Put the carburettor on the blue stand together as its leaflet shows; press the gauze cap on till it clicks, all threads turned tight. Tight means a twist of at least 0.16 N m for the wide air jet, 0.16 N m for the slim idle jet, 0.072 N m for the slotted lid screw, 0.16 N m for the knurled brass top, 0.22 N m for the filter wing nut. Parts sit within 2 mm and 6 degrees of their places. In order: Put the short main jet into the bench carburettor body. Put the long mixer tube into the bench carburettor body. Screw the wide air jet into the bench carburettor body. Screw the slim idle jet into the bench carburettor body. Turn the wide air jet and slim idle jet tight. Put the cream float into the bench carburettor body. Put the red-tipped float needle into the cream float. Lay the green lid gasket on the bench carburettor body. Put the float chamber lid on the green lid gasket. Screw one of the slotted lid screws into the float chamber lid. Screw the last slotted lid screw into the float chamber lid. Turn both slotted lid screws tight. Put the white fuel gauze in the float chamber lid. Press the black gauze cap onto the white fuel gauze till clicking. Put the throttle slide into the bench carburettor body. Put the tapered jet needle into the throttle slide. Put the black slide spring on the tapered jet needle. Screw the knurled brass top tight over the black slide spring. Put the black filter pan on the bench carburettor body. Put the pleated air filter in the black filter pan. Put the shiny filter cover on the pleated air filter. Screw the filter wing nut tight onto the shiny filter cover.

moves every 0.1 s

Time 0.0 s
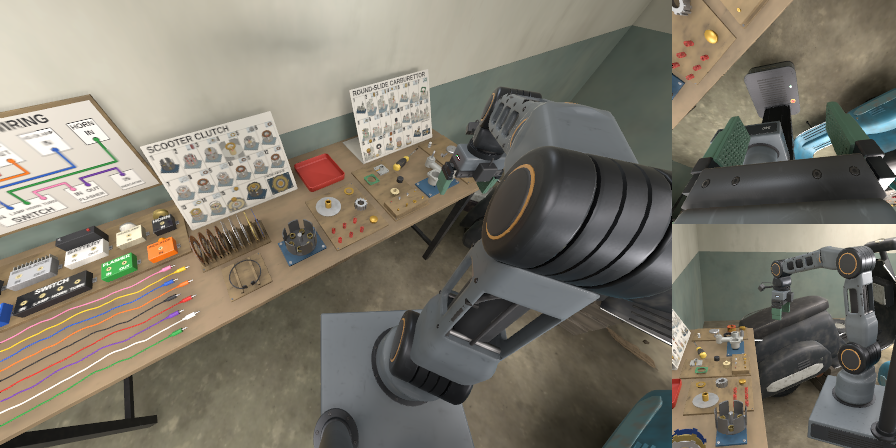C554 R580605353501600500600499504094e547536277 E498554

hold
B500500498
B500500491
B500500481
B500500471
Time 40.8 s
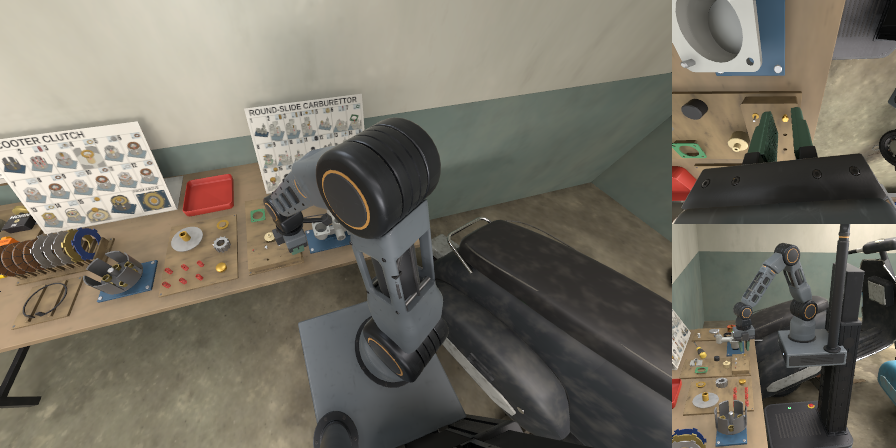C554 R471651339501600500544500410020e511541295 E483554

hold
R500501500
hold
hold
hold
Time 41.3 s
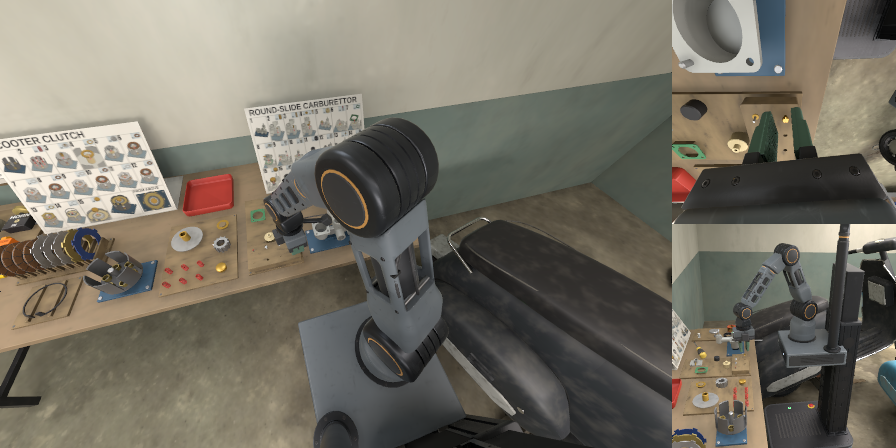C554 R471652339501600500544500410020e511541295 E483554

R501502500
R500504500501500501500
R500508500
R500510500
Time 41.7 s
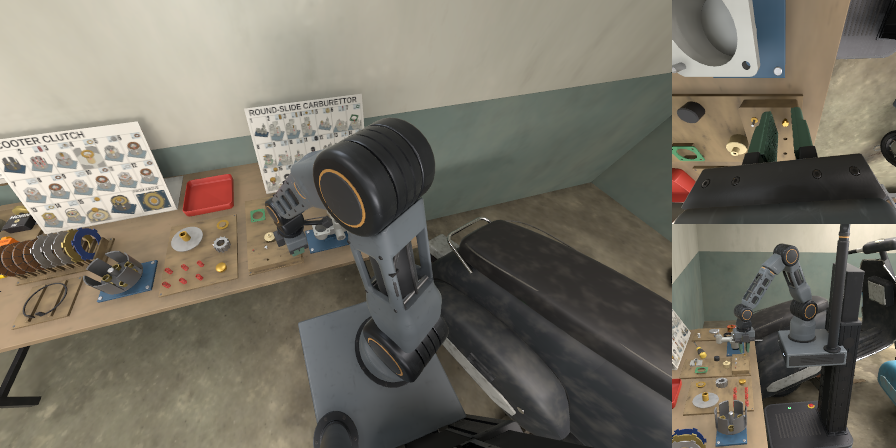C554 R471654339500600501544501410020e510542296 E483554

R500509500
R500506500
hold
hold
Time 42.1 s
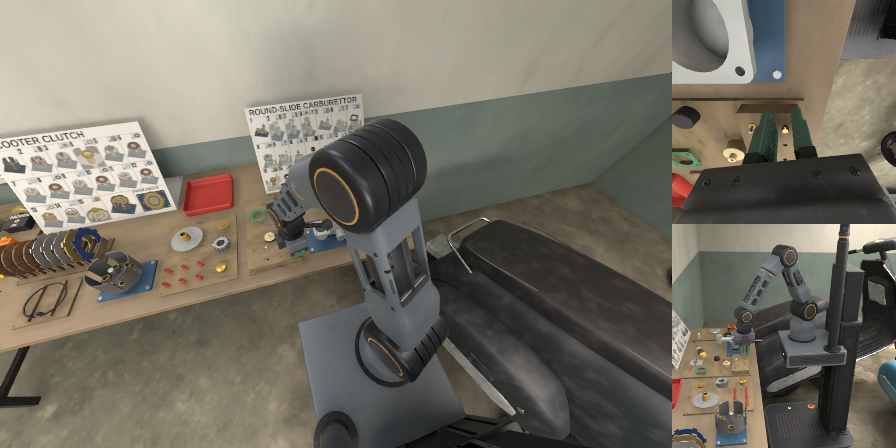C554 R471656339500600501544501410020e509543297 E483554

R500500500500501500480
hold
R500500500500500500500
hold
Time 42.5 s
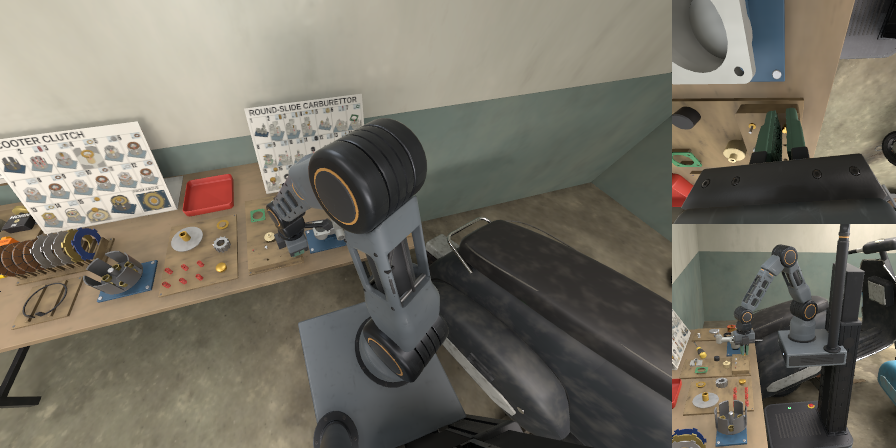C554 R471656339500600501543501410009e509543297 E483554

hold
hold
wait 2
R500496500
R500492500
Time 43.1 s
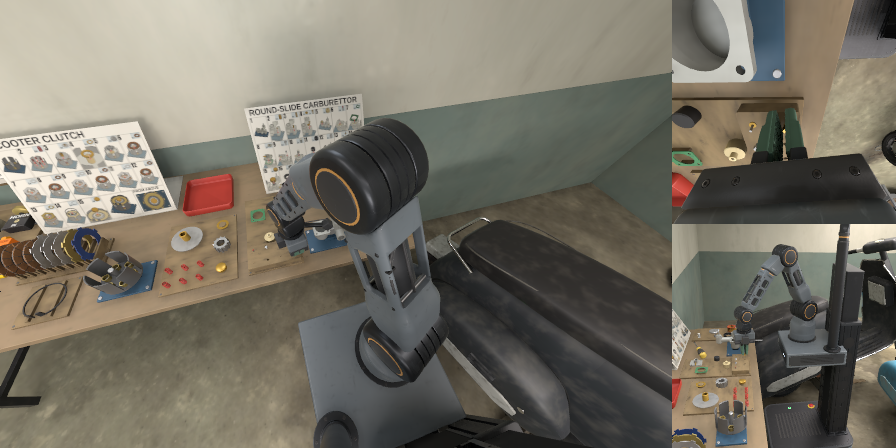C554 R471655339500600501543501410008e509542297 E483554

R500490500
R500490501
R502488502
R506484504500498500500
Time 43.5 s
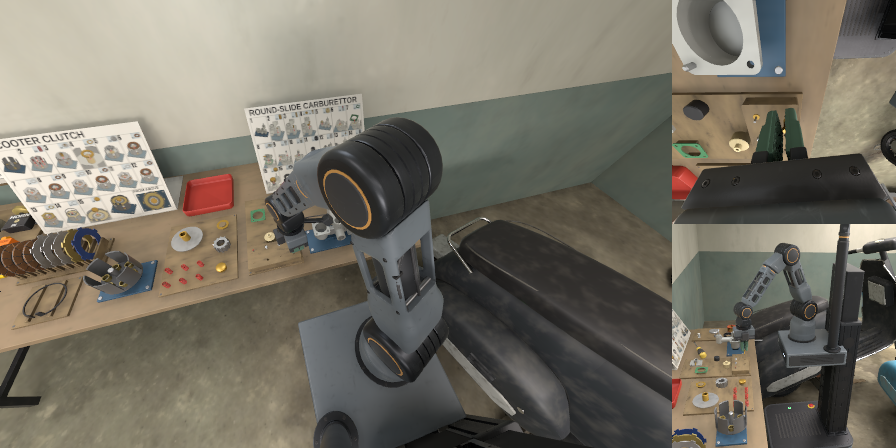C554 R472650339500600501544501410008e512541294 E483554

R516476511500489500500
R527470519499478500500
R536470526499471500500
R542474530500469499500
